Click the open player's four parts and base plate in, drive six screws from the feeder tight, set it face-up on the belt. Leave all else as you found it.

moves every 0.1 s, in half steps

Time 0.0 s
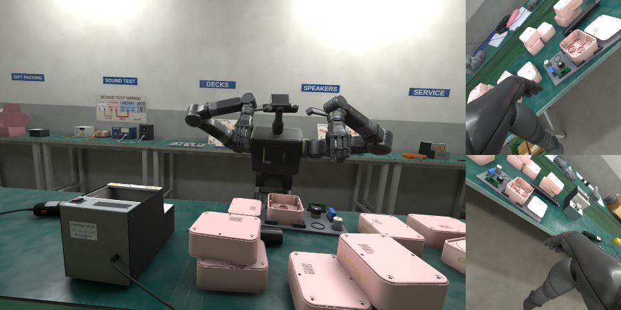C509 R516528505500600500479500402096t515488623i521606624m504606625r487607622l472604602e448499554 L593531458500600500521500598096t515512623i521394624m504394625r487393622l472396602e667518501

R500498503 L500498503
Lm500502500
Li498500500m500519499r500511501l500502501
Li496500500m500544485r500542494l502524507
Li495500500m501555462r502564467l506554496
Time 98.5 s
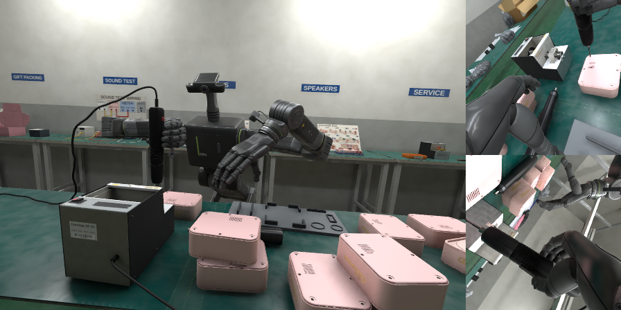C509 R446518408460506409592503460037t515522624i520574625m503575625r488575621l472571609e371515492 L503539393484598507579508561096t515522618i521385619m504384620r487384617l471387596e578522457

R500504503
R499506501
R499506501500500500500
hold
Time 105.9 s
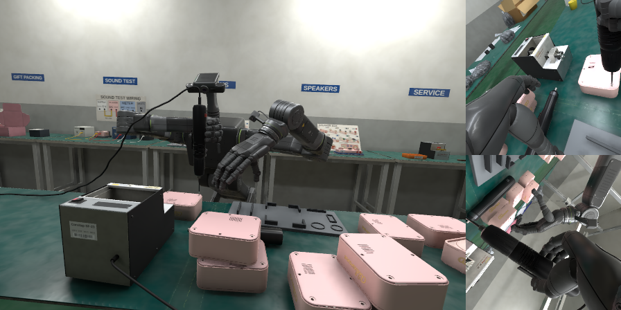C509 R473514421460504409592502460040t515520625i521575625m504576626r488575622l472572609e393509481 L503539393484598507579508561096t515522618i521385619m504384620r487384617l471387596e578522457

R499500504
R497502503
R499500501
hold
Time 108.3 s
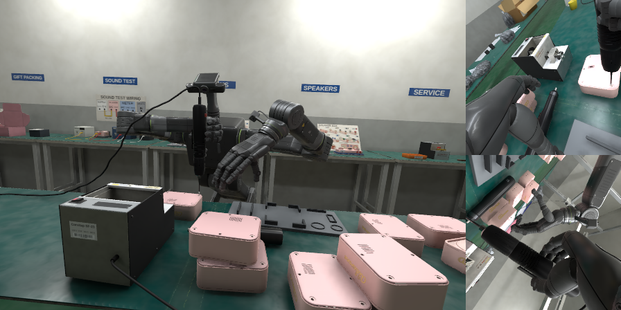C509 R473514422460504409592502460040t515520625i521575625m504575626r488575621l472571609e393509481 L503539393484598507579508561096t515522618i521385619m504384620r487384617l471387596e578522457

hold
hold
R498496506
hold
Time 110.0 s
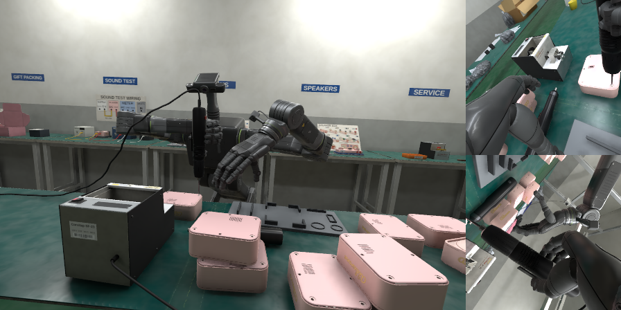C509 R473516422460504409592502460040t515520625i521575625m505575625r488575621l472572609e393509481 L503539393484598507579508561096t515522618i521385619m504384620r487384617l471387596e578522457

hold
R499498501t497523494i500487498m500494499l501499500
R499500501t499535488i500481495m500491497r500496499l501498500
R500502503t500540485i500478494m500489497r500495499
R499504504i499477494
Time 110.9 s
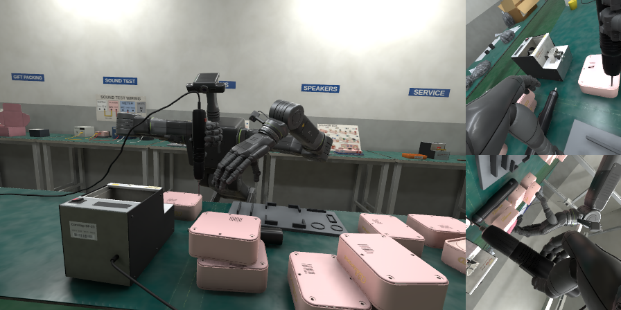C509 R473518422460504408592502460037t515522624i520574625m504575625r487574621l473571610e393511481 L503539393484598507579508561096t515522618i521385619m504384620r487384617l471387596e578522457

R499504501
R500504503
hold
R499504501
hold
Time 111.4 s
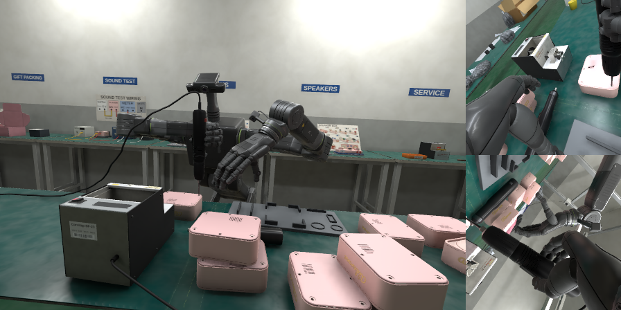C509 R473518422460503408592501460037t514522624i520574625m504575625r487575621l473571610e393511480 L503539393484598507579508561096t515522618i521385619m504384620r487384617l471387596e578522457

hold
R497502503t503538485l499498500
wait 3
R500492503t502533489i501481496m500491498l500500499
R499478501t502528491i501483496m500492498r501496499
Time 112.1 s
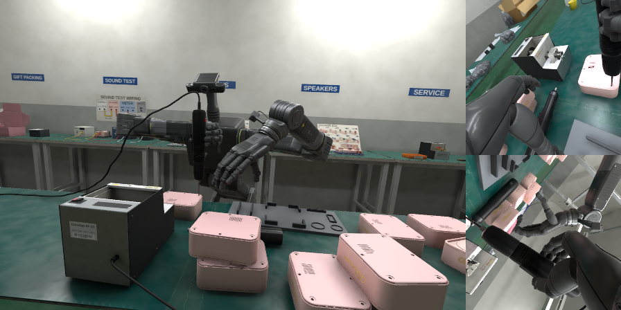C509 R473518422460504409592502460038t515522624i520575625m504575625r487575621l472571609e393511480 L503540393484598507579508561096t515522618i521385619m504384620r487384617l471387596e578522457

R496456499t501525493i501485497m500493498
R490438494t499523493i500486497m500494498r500497500l500499500
R473444468t497522494i500487497e480474514
R452460439t497521495i500487498m500495499r500498500e466488518
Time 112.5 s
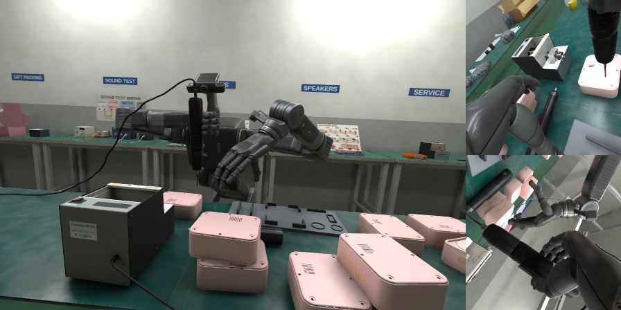C509 R471509419460504408592502460039t516521624i521575625m504575625r487575622l472571609e391506482 L503539393484598507579509561096t515522618i521385619m504384620r487384617l471387596e578522457

R439474421t497520495i500487498e461502516
R436478419t497520495i500488498e465506515
R440480423t497520495e474506511
R439476421e481502510
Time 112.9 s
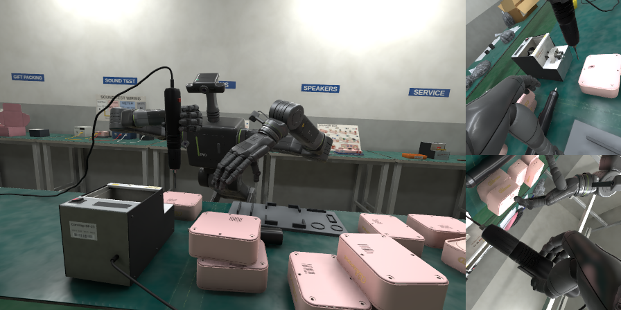C509 R457504400460504409591502460040t516521624i521575625m504575625r487575622l472571609e384506485 L503539392484598507579508561096t515522618i521385619m504384620r487384617l471387596e578522457

R442480424t497519496e490502505
R447486427i500489498m500495499e496504502
R465498443
R483510458l501500500
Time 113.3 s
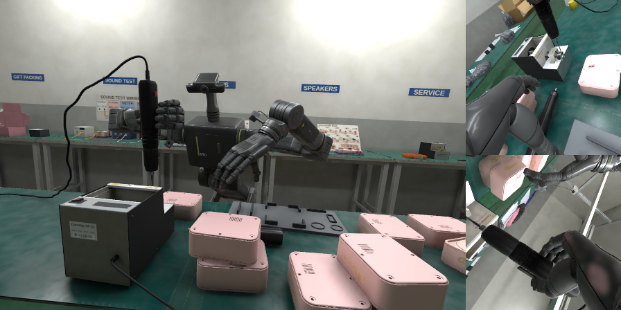C509 R448503387459504409591502459040t515520625i521575625m504575625r487575622l472571609e383507486 L503539393484598507579508561096t515522618i521385619m504384620r487384617l471387596e578522457

R496508480
R500502494
hold
hold
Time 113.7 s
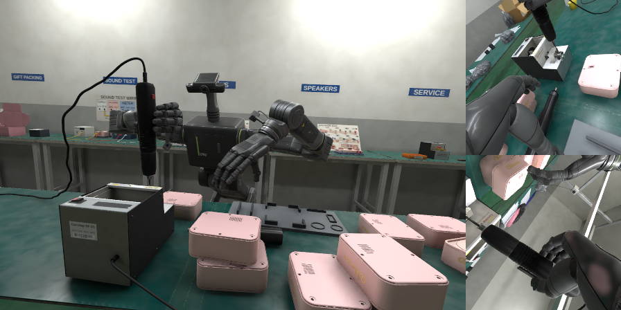C509 R448505384460504409592502460040t515520625i522575625m504575625r487575622l473571609e384509485 L503539393484598507579508561096t515522618i521385619m504384620r487384617l471387596e578522457

hold
hold
hold
hold
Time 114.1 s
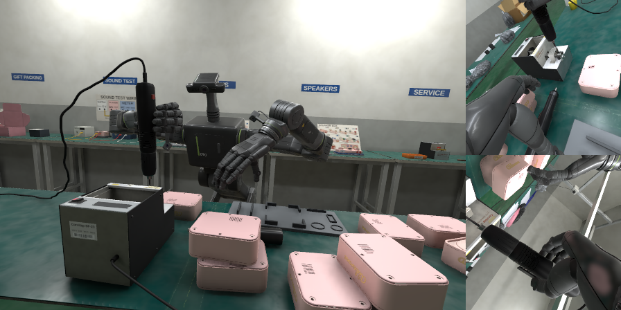C509 R448505384460504409592502460040t515520625i522575625m504575625r487575622l473571609e384509485 L503539392484598507579508561096t515522618i521385619m504384620r487384617l471387596e578522457

R499494504
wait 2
R497496503
R496498502
hold
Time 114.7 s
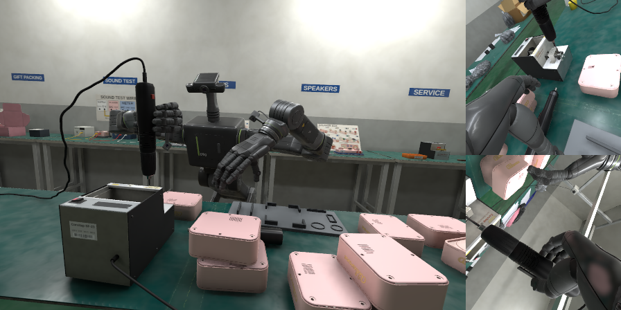C509 R448505384460504409592502460040t515520625i522575625m504575625r487575622l473571609e384509485 L503539393484598507579508561096t515522618i521385619m504384620r487384617l471387596e578522457

R497500503
R499502504
R500502503
hold
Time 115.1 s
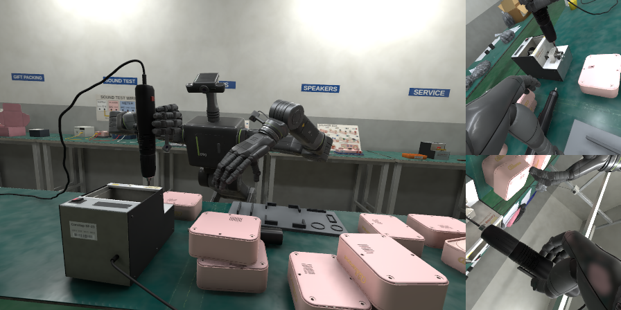C509 R448506384460504409592502460040t515520625i522575625m504575625r487575622l473571609e384509485 L503539393484598507579508561096t515522618i521385619m504384620r487384617l471387596e578522457

hold
hold
R499490504
R498484506
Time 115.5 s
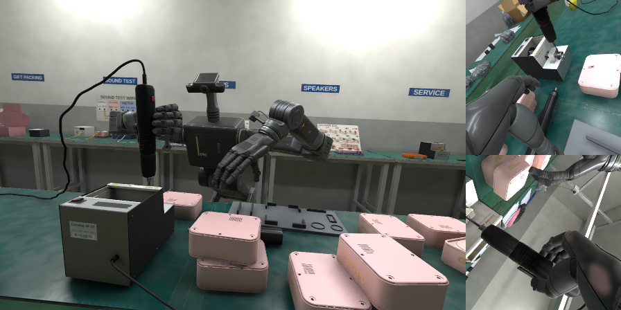C509 R448505384460504409592502460040t515520625i522575625m504575625r487575622l473571609e384509485 L503539392484598507579508561096t515522618i521385619m504384620r487384617l471387596e578522457

R497470519
R497464540
R496478574
R496506604e458498527
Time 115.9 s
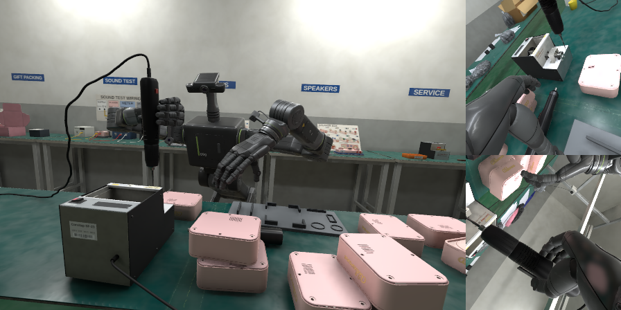C509 R448501394460504408592502460040t515520625i522575625m504575625r487575622l473571609e380506488 L503539393484598507579508561096t515522618i521385619m504384620r487384617l471387596e578522457

R496522616e452506530
R494524618e455508530
R494524615e463510526
R494524609e469510523
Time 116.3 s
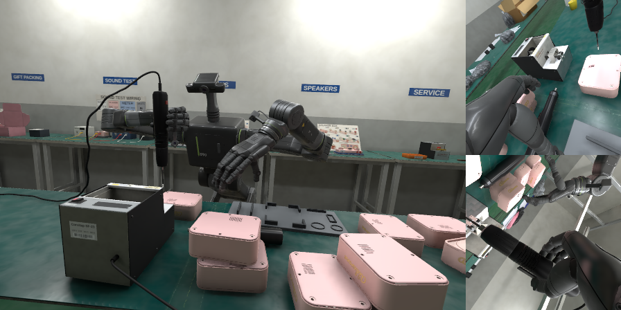C509 R447507417460504408592502460040t515520625i522575625m504575625r487575622l473571609e371508494 L503539393484598507579508561096t515522618i521385619m504384620r487384617l471387596e578522457

R498532581e481514512
R498538544
R498528514
R498508506
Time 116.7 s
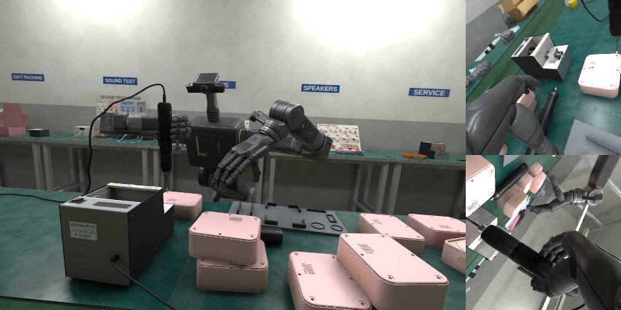C509 R447513425460504408592502460040t515520625i522575625m504575625r487575622l473571609e368511496 L503540392484598508579508561096t515522618i521385619m504384620r487384617l471387596e578522457

R499496504
hold
hold
hold
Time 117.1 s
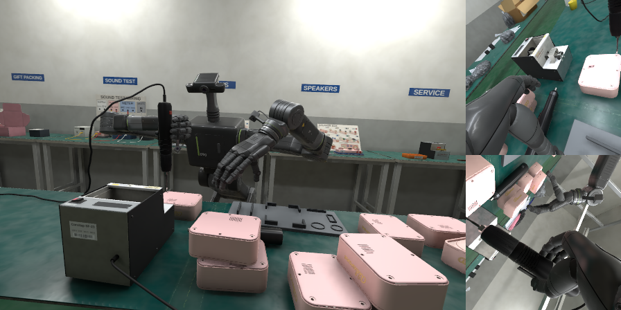C509 R447513425460504409592502460040t515520625i522575625m504575625r487575622l473571609e368511496 L503539393484598507579508561096t515522618i521385619m504384620r487384617l471387596e578522457

hold
hold
hold
R501498501
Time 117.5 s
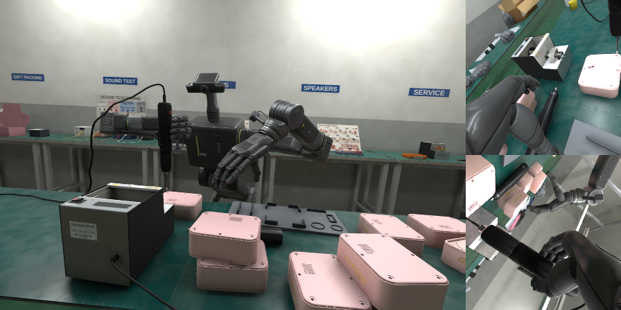C509 R447513425460504409592502460040t515520625i522575625m504575625r487575622l473571609e368511496 L503539393484598507579508561096t515522618i521385619m504384620r487384617l471387596e578522457

R503500500
R503500500
R500498503
R499498504
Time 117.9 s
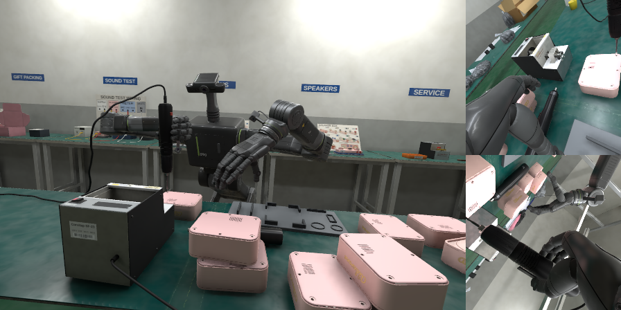C509 R447514425460504409592502460040t515520625i522575625m504575625r487575622l473571609e369511495 L503539392484598507579508561096t515522618i521385619m504384620r487384617l471387596e578522457

R499500504
R499502501
R499502501
hold
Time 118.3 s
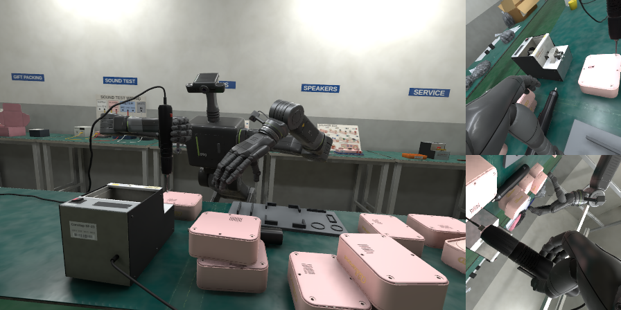C509 R447515424460504409592502460040t515520625i522575625m504575625r487575622l473571609e369512495 L503539393484598507579508561096t515522618i521385619m504384620r487384617l471387596e578522457

hold
R499496504
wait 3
R499498504
R499500504
R499502504
